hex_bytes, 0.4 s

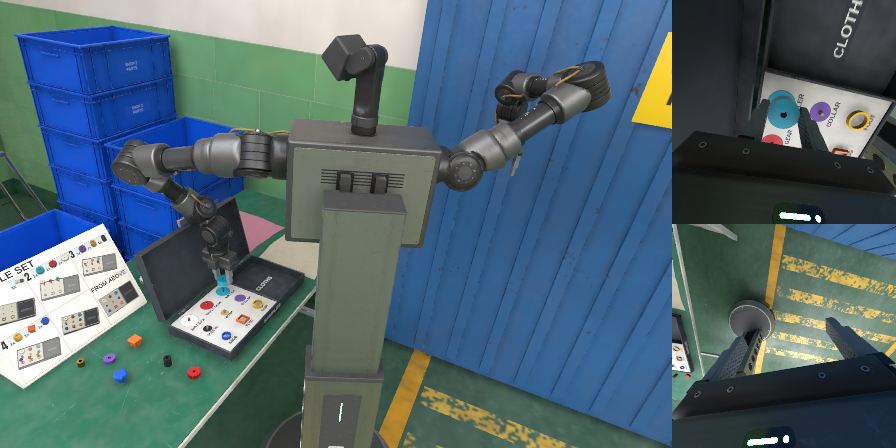R 577 545 1387, 0 100 0, 100 0 2, 110. L -311 954 1238, 6 99 12, 91 0 -42, 40. Base. Camera 1845, 4 50 87, 100 -8 0

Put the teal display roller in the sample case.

8008008008008008000007C37F08AA800800800BA1800800800
